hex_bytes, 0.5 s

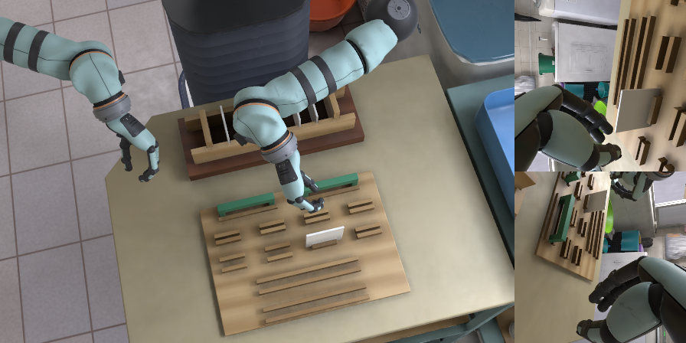R -272 1066 461, -24 85 -47, 89 -1 -46, 21, tips 13 22 105, 18 56 105, 3 56 105. L 48 1105 421, 58 81 3, -6 0 100, 12, tips 13 -27 105, 18 -52 106, 4 -52 106. Base. Camera 1232, -5 92 39, 100 5 0

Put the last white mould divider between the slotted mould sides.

800800800800800800BD480080080080080080080080080080B5819316D681E67DD7B800800800800800800800800800800800800
